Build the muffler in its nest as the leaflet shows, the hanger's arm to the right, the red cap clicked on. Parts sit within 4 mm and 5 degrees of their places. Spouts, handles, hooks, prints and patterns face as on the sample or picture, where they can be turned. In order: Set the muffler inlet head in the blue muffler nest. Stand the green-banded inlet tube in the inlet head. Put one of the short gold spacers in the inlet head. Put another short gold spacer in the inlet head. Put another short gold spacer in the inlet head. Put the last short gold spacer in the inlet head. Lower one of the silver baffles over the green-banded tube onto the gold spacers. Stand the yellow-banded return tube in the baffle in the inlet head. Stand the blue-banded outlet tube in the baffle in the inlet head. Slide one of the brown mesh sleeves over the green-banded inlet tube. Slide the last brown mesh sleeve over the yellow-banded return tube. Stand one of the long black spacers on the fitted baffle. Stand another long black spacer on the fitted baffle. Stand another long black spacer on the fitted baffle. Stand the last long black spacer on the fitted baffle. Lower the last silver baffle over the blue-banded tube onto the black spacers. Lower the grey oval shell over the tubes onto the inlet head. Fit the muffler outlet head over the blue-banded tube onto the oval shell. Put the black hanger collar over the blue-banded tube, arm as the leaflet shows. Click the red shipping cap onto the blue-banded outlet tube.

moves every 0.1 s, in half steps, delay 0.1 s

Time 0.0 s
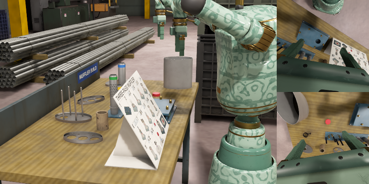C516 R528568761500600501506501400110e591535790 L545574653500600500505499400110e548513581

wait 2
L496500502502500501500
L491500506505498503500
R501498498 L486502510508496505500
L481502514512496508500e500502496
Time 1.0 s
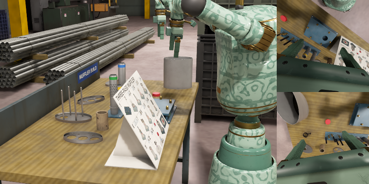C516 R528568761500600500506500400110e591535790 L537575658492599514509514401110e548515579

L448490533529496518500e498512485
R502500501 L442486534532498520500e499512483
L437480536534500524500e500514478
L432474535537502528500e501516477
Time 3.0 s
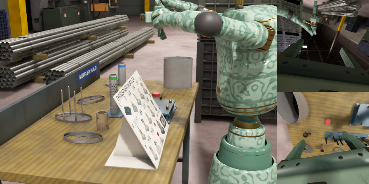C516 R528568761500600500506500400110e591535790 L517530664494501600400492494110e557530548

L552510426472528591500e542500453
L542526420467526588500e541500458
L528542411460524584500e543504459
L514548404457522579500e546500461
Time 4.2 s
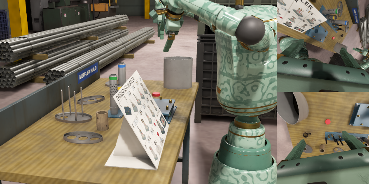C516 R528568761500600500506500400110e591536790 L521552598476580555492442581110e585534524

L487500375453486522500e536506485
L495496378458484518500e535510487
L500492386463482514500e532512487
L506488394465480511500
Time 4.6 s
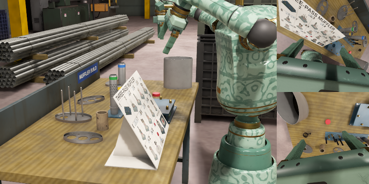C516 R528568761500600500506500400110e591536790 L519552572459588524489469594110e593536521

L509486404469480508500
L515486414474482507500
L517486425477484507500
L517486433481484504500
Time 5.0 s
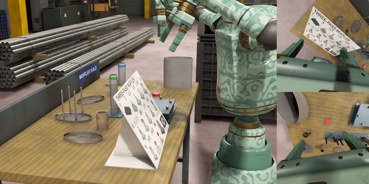C516 R528568761500600500506500400110e591536790 L521550552452588500477488597110e600537519

L515486443483486504500
L515488455489488502500
L514490464492490502500
L512494474492492502500
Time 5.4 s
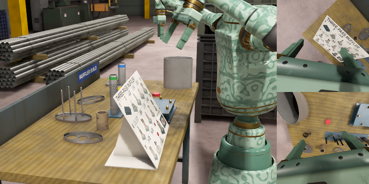C516 R528568761500600500506500400110e591536790 L525547541451586486468497595110e605538518

L508496484494494501500
hold
L501498498
hold
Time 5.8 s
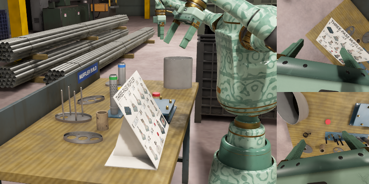C516 R528568761500600500506500400110e591536790 L526547538451585482465500594110e606539518

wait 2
R498498499
R495496497500502504500
R494492494500502507500
R491490492498502511500
R485486490499504513500
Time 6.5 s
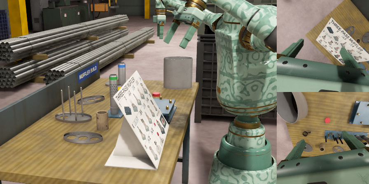C516 R527567760496600500505501400110e591536790 L526547538451585482465500594110e606539518

R481482488498506518500
R478478486499506521500
R475472484497506524500
R471466482495506526500e499506502
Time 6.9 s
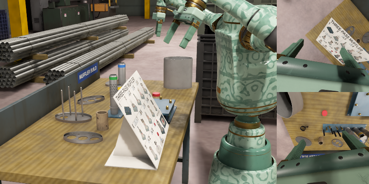C516 R523563757483599499501500400110e591536790 L526547538451585482465500594110e606539518

R469462482495506530500e499510502
R467456481495508534500e502512504
R467444481492508538500
R468436480490506541500
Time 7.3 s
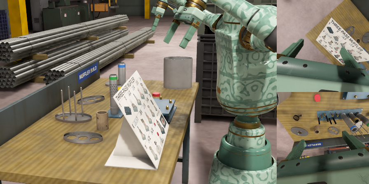C516 R516554753460592497496495400110e591537791 L526546538451585482465500594110e606539518

R468426480490506546500
R469416478489506550500e505508503
R474404478489506555500e504512505
R480390480491504558500e507510504
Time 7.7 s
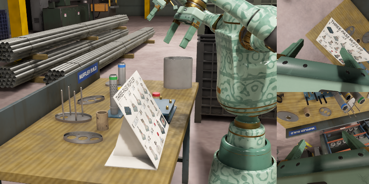C516 R509538749432573493495486401110e592538791 L526547538451585482465500594110e606539518

R483372482493502567500e511506505
R484368488497498572500e511508505
R479378496508498569500
R472398503521498563500
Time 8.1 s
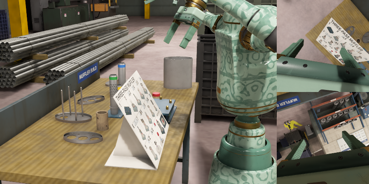C516 R505511745406533491503482402110e594540792 L526547538451585482465500594110e606539518

R464422508533498557500
R459446509543500549500
R455466507552500545500
R453484499562502540500
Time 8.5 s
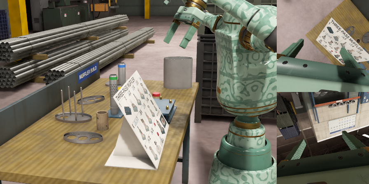C516 R497496747400496494506509401110e594541792 L526546538451585482465500594110e606539518

R456500491569502537500
R459512479576500534500e498502499 Le499500502
R467524470578496534500
R478530457581492533500
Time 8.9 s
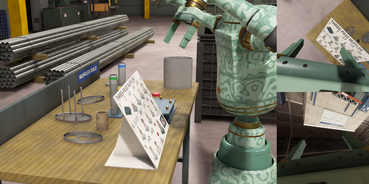C516 R488496743404474486497559419110e592542791 L526546538451585482465500594110e606539518

R490536446579488532500
R504534434580482535500
R522534424577474532500
R537534419573468530500
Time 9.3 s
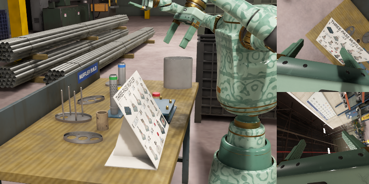C516 R487504731415468458483592464110e592544791 L526547538451585482465500594110e606539518

R548536421571464526500
R556544427571464522500
R559554438573466516500
R555566452572468510500e497500501
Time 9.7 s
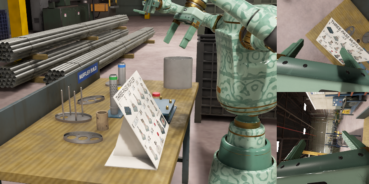C516 R497513715434485426469595509110e593543792 L526547538451585482465500594110e606539518

R546574473571474505500e491500499
R535578494571480500500e491496499
R526578514570488498500e491492499
R519576533568496494500e493494500
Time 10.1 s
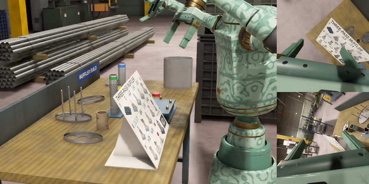C516 R506529711448525419461578549110e592543791 L526546538451585482465500594110e605540518

R512570548565502492500e493494500
R506562561559508490500e496494500
R504548571554514490500e494496501
R504538576550520489500
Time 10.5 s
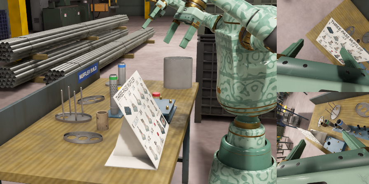C516 R508544722448561440467550580110e591541791 L526547538451585482465500594110e606539518

R503528578545522489500
R504518576538524489500
R506508573533526490500
R507502566529528492500
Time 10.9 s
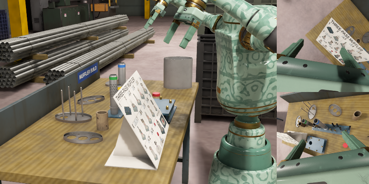C516 R508549738446579471484525596110e590541791 L526547538451585482465500594110e606539518

R509498560523528493500
R510496554520526494500e493500500
R512494548518524495500e491502499
R510494540512524496500
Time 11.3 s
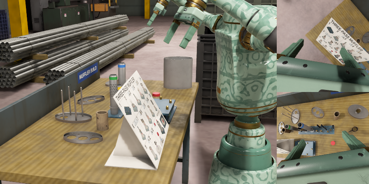C516 R510549751447584495504509600110e590540791 L526547538451585482465500594110e606539518

R509492534509522496500
R511492528508518498500
R509492523507514500500
R508494517506510499500
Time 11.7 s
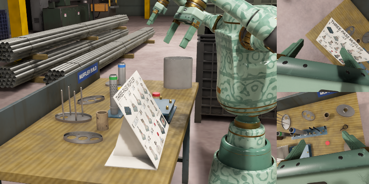C516 R512547757448585508519502598110e589540790 L526547538451585482465500594110e606539518

R505496510503508499500
R503498507501506498500
hold
hold
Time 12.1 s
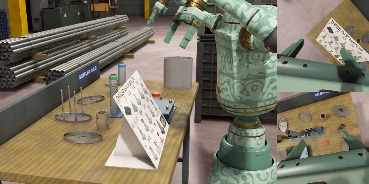C516 R513547760450585513524500597110e589539790 L526547538451585482465500594110e606539518

hold
R500506500e496514500 L500508500e494512498
R498522499e487534501 L498524499e487532499
R496542500e484554499 L497540498499500497500e482554498
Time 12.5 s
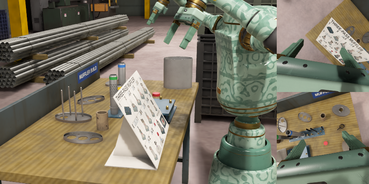C516 R513548760450585512524500597110e589540790 L526548538451585482465500594110e605540518

R497548501e483564501 L496548500e482562498
R500548500e486562500 L499548502e485562498
R504540500e490552501 L504540500e491554496
R504524500e497524501 L506524499499500502500e494538498
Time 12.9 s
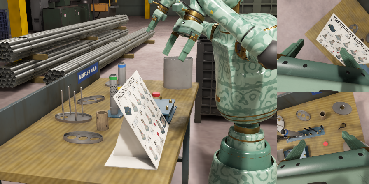C516 R512558760450586512524500597110e586552790 L525558538452586482465500594110e602552517

R504506500 L504506500e498520499
hold
hold
L500502500
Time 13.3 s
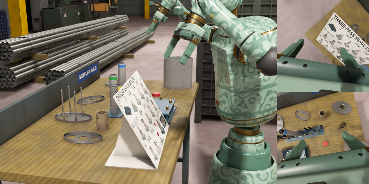C516 R513560760450585512524500597110e586556791 L526560538451585482465500594110e601557517

Re494512501
hold
hold
R487504499500488500496
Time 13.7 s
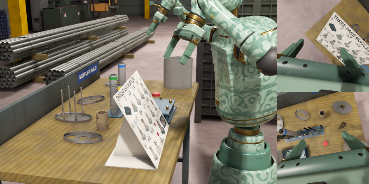C516 R513560760450586512524500597110e585556791 L526560538451585482465500594110e601557517

R468512494499472497500
R443532489500460496500
R422548488500454496500
R413558487499454494500
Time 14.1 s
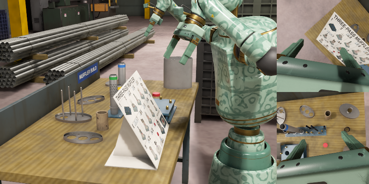C516 R504565758450587502502499600106e583557790 L526560538451585482465500594110e601557517

R413562487499456494500
R417562489500458496500
R417564489502458497500
R417564489502458497500
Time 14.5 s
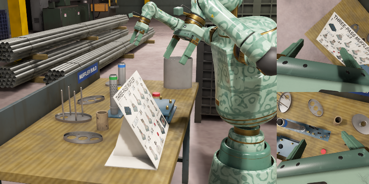C516 R486578756457589486470500595106e572561786 L526560538451585482465500594110e601557517

R418564490502458497500
R421566490502458497500
R424568489505456496500
R431576489506452494500
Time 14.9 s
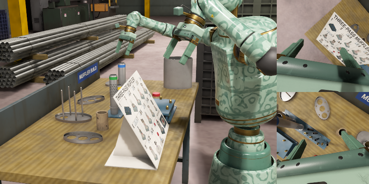C516 R468592753466591475442501581106e558564778 L526560538451585481465500594110e601557517

R442578491508454495500
R461568494508464495500
R481548497507476497500
R493524500506486499500
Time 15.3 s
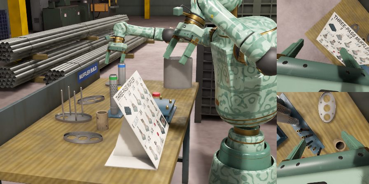C516 R458607751479593471420501560106e542565762 L525560538451585481465500594110e601557517

R497506501
hold
hold
hold
B502502504
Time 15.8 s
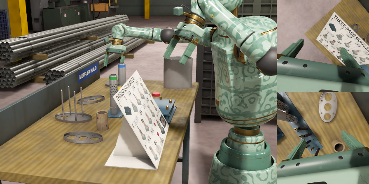C516 R457609751480594472418500557106e540565759 L526560538451585482465500594110e601557517

B506507510
B510512517
R499500494500500500500 B514516523
B517519528
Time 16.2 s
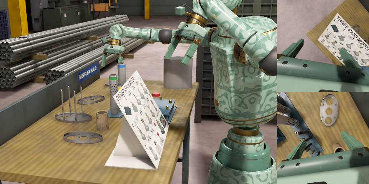C516 R453609744481594471417500555106e535565753 L527560533452585480463501593110e603557513

B520523533
B522525536
R501498498 B523526538
B523527539
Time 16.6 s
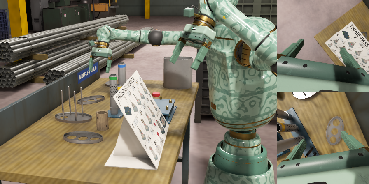C516 R438609717483594469412500547106e519565734 L531560513454585476454500589110e609557502

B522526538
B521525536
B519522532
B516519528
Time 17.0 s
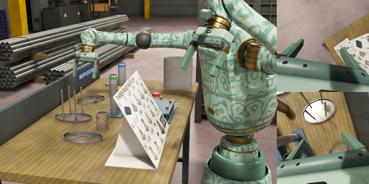C516 R423609682487594468407500537106e502565709 L540560491457585471444500583110e618557488

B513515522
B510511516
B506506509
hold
